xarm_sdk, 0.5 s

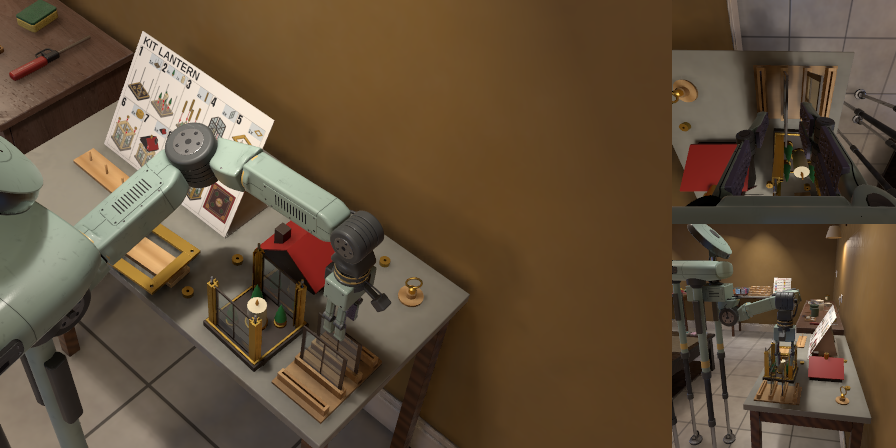R 544 -421 165, 0 0 -100, -99 14 0, 40. Base. Camera -303 -812 1504, 59 30 -75, 54 -84 8
arm.set_servo_cartesian([543.7, -420.8, 164.8, -179.8, 0.3, -98.2])
arm.set_gripper_position(283)
base.move(0.0, 0.0, 0.0)

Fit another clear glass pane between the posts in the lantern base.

arm.set_servo_cartesian([543.6, -420.7, 139.0, -180.3, 0.0, -98.3])
arm.set_gripper_position(127)
